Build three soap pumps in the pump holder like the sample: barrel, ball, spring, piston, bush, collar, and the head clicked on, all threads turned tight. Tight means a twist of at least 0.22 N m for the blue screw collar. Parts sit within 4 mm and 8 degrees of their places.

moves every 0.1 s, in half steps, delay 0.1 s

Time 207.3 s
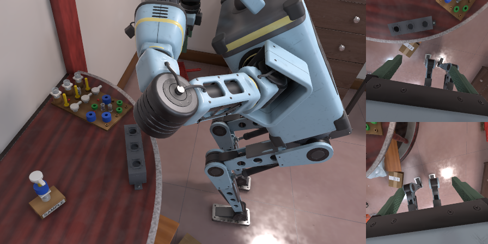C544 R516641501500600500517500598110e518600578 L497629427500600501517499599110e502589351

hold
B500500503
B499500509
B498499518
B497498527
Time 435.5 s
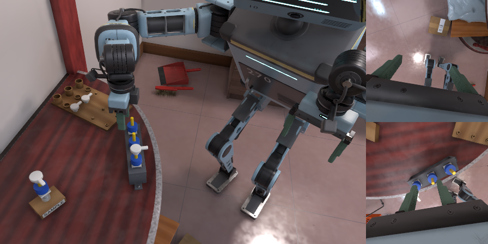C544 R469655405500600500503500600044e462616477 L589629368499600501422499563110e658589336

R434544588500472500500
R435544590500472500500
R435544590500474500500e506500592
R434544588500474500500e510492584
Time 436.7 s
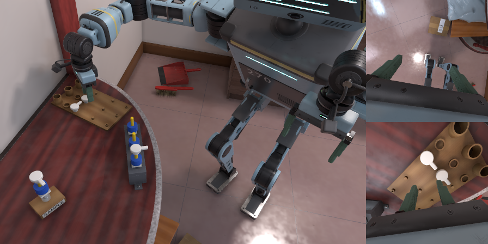C544 R425684464501600500445501583044e468619527 L589629368499600500422499563110e658590336

R475516536500490500500
R487508516
R497502503501498502500
hold
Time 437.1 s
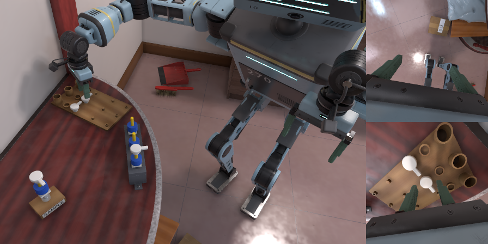C544 R420687471500600500439500579044e469619529 L589629368499600500422499563110e658590336

R500500500500500500500
hold
R500502500
R502516499
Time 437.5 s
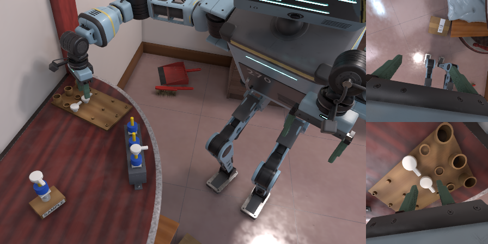C544 R420687471500600500439500579044e469619529 L589629368499600500422499563110e658590336

R504530499
R502534499
R500528500
R500516500
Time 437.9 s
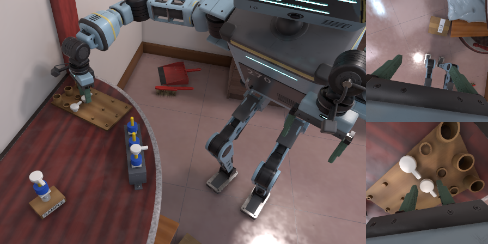C544 R421693470500600500439500579044e469620529 L589629368499600500422499563110e658590336

hold
hold
R500500500500500500474
hold
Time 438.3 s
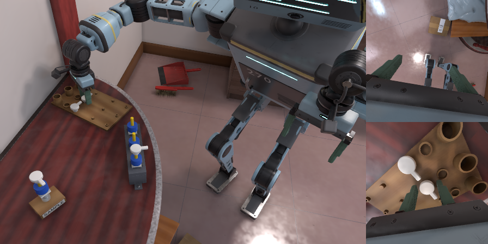C544 R421694470500600500439500579044e468621528 L589629368499600500422499563110e658590336

hold
hold
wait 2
R500484500
R503464497
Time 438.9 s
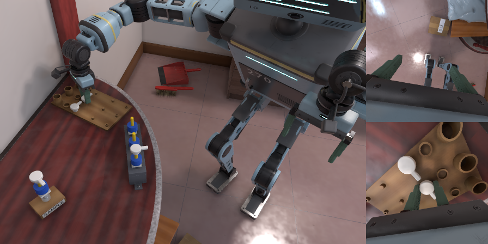C544 R421694471500600500439500579030e468621528 L589629368499600500422499563110e658590336

R513440484500506500500
R530428467500514500500
R552442441500522500500e492486486
R570464421500530500500
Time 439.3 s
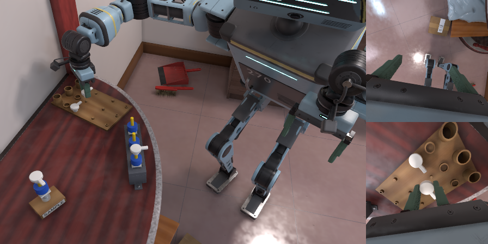C544 R423685468500600500442500581030e469618529 L589629368500600500422499563110e658590336

R575472412500534500500
R577476412499534498500
R578474409499534498500
R577476412500534500500
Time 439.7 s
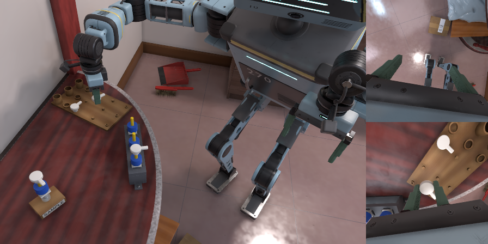C544 R440675448500600500464500593030e465619521 L589629368500600500422499563110e658589336

R577476412500534500500
R577476412500536500500e486504420
R577474412498536501500e489500416
R576474414498534501500e495502410
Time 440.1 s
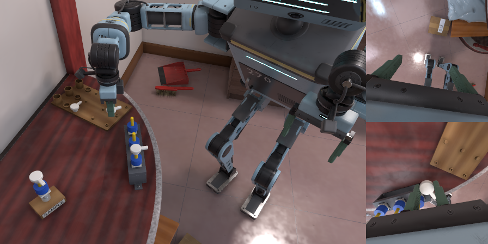C544 R457670428500600501490499599030e462621505 L589629368500600500422499563110e658589336

R573476418499532498500e500502408
R565478425499530498500
R549486444500522500500
R529492465500514500500
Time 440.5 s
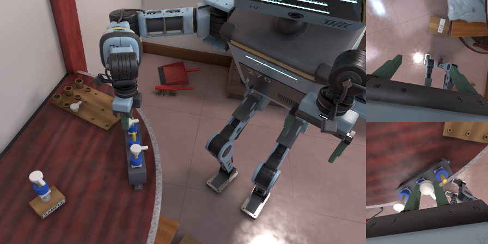C544 R473664410500600501514499599030e461621485 L589629368500600500422499563110e658589336

R513496484
hold
R500500500
hold
hold
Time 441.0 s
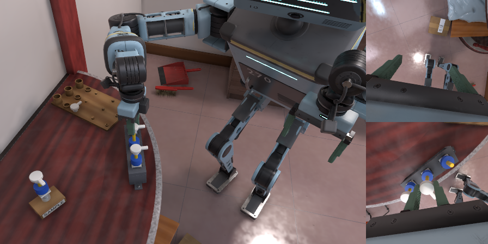C544 R477663405500600501521499598030e462622479 L589629368500600500422499563110e658590336

R501504502
R501508502
R501512502
R501514502
R500512500
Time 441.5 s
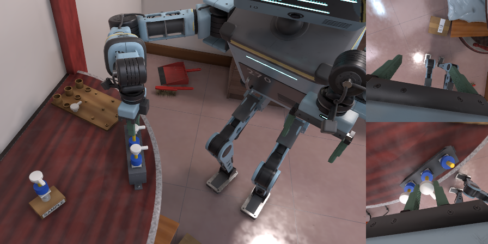C544 R478664405500600501520499598030e462622480 L589629368499600500422499563110e658590336

R500510500
R500514500
R500520500
R500524500500500500500
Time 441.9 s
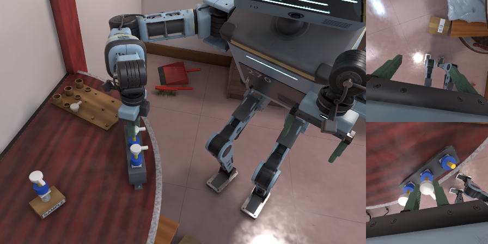C544 R478666406500600500521500598030e462623480 L589629368499600500422499563110e658589336

R500526500
R501532502
R501536502
R499542503
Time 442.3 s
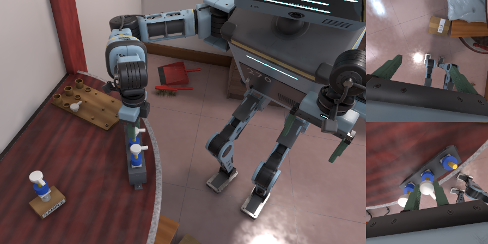C544 R478667405499600499521501598030e462624480 L590629368499600500422499563110e658589336

R499544503
hold
hold
hold
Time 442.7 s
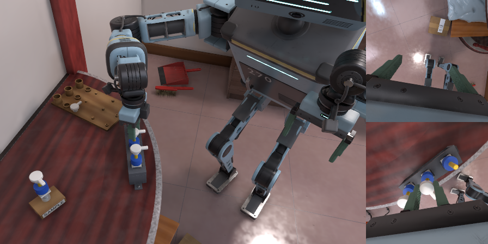C544 R478668405499600499521501598030e463624480 L590629368499600500422499563110e658590336

R500522504
R500506504
R501502502
R500502500502500499511
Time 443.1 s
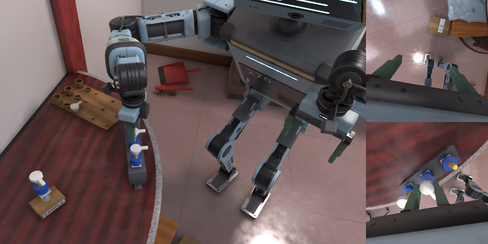C544 R477668405500600500521500598030e462624481 L589629368500600501422499563110e658590336

hold
hold
R500500500
R500498500
R500486500e498486501
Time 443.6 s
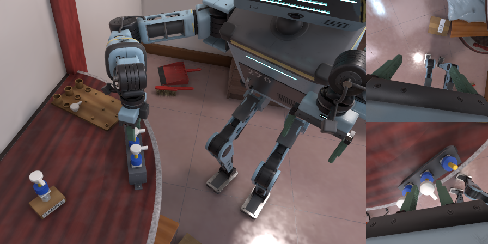C544 R478669406500600501521499598041e463625480 L589629368499600500422499563110e658589336

R500466500
R497438503
R490422506500498500503
R463440527500486500500
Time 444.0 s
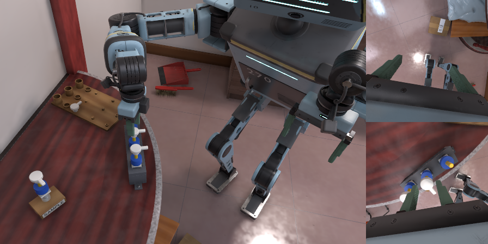C544 R477661406500600501520499598041e462620480 L589629368499600500422499563110e658589336

R436476551500474500500
R422514563500470500500
R420540564500470500500e498506576
R420550564500470500500e501506575
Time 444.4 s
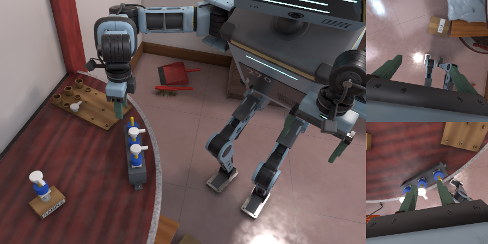C544 R468653414500600500507500600044e461618490 L589629368499600501422499563110e658589336

R421552566500468500500e504506565
R420552564502468499500
R420552564503468501500
R420550564501468502500
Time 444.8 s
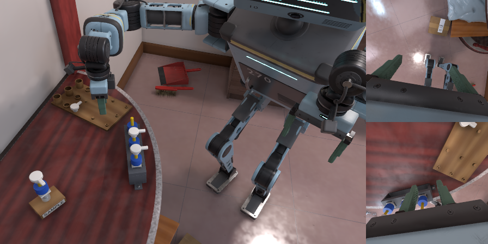C544 R450664428501600500484500599044e462619505 L589629368499600501422499563110e658590336

R420550564500468500500
R420550564500468500500
R422550563500468500500
R425546562500470500500
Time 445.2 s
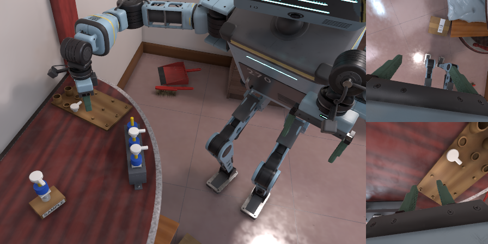C544 R429677444501600500458500591044e463621513 L589629368499600500422499563110e658590336

R433542554500474500500e502502506
R451530539501480502500
R470516522499488503500
R487508510500494500500
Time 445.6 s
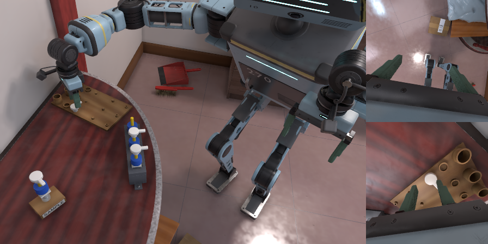C544 R416686455501600500442500582044e464622515 L589629368499600500422499563110e658589336

hold
hold
hold
R502516499
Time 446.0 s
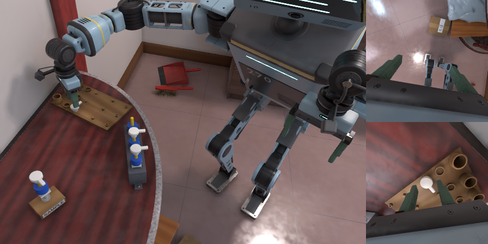C544 R413687457501600500439500579044e464623515 L589629368499600501422499563110e658589336

R502532499
R502536499
R500528500
hold
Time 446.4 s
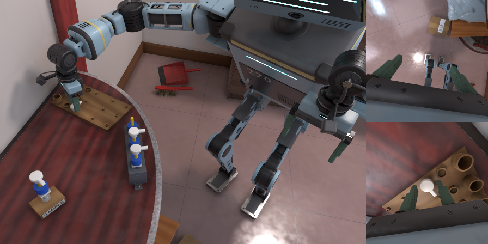C544 R414692457501600500439500579044e464624514 L589629368499600501422499563110e658589336

R500504500
R500500500498500501474
hold
hold
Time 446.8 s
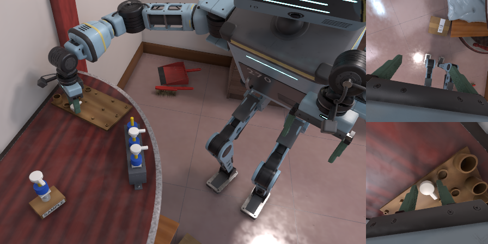C544 R414694457500600500439500579040e464625514 L589629368499600500422499563110e658589336

hold
hold
hold
R500484500
R502464499
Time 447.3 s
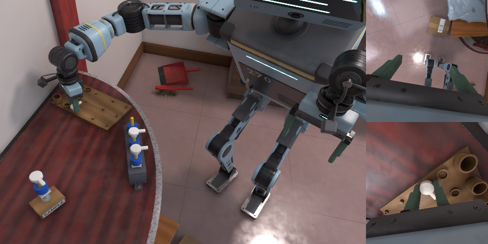C544 R414694457500600500439501579030e464625514 L589629368499600500422499563110e658589336

R507432495
R519412488502502499500
R549420472500520500500
R579442456500538500500e499478509
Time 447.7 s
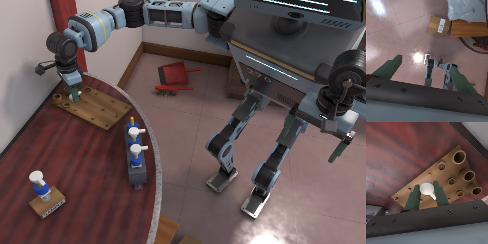C544 R417678455500600500441500581030e464621516 L589629368500600500422499563110e658589336

R595464446500542500500
R601474441499542498500
R604480442499544498500
R606480441499544498500
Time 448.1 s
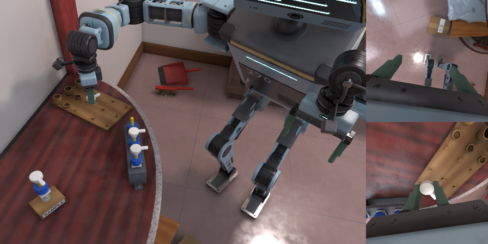C544 R435671445499600500466500594030e464618517 L589629368499600500422499563110e658590336

R605480439499544498500
R603480440499542498500
R598480444498540501500e492500447
R588482450498538501500e493498445
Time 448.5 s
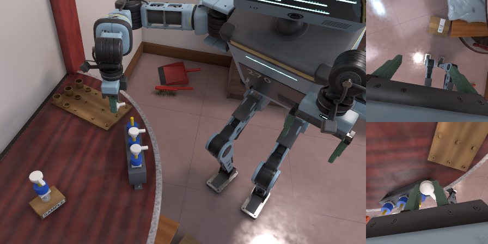C544 R461666430500600500502500600030e462620508 L589629368500600500422499563110e658590336

R564488462499528498500e495500455
R540494476499518498500
R518496491
R506498498500502500500
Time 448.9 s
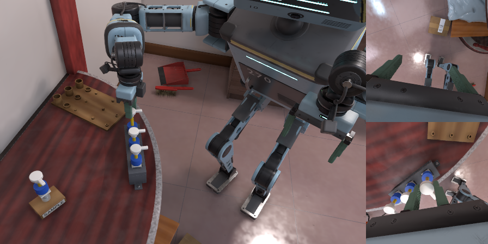C544 R473663423499600499520501598030e461620499 L589629368500600501422499563110e658590336

R500500500
hold
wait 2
R500506500
R500510500
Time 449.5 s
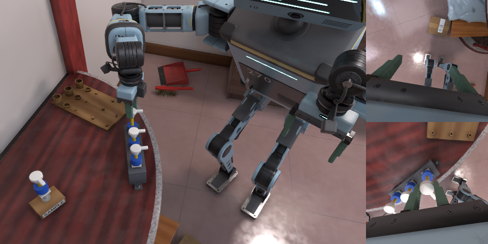C544 R474663423499600499520501598030e461620498 L589629368499600500422499563110e658590336

R499512503
R499514503
R500512500
R502510499
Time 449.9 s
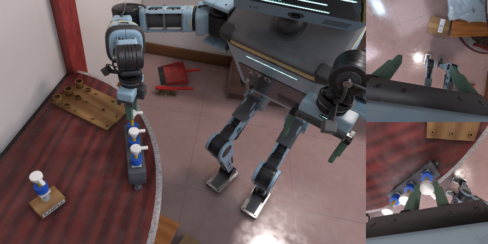C544 R473666423500600499520501598030e461621499 L589629368499600500422499563110e658590336

R500516500
R500522500
R500524500
R501530502
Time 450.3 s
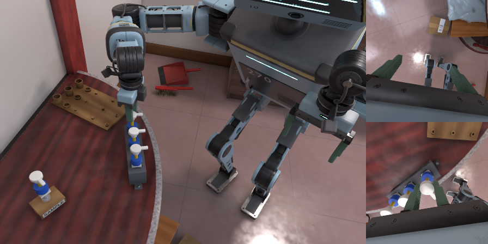C544 R474667423499600499520501598030e461622499 L589629368499600500422499563110e658589336

R501536502
R501536502
hold
hold
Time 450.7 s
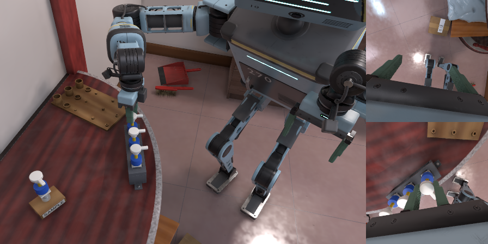C544 R474668423499600499520502598030e461622499 L590629368499600500422499563110e658589336

hold
R499520503
R499506503
R500504500
R500502500502500499511
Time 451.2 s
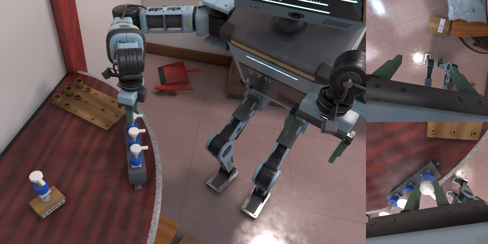C544 R474668423499600499520501598030e461622499 L589629368499600501422499563110e658590336

hold
hold
hold
R500498500
R500484500
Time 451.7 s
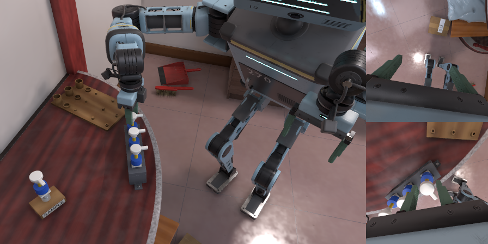C544 R474669423500600500520500598041e461623499 L589629368499600500422499563110e658590336

R501464502498500501519
R507436506
R513412512e496464501
R525408527e499460503
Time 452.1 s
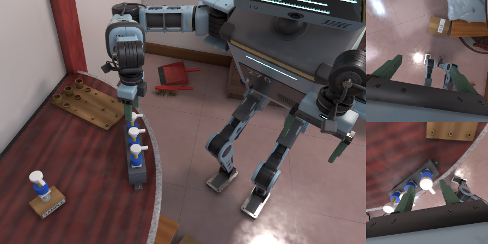C544 R474663423500600499520501598057e461620499 L589629368499600500422499563110e658590336

R536420537502502499500e499468513
R533460534
R523498525
R513508512
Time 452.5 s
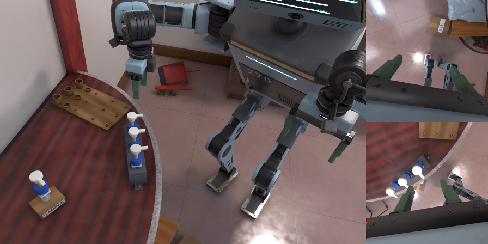C544 R481644430499600499521501598060e461613501 L589629368499600501422499563110e658590336

hold
R500502500
hold
hold
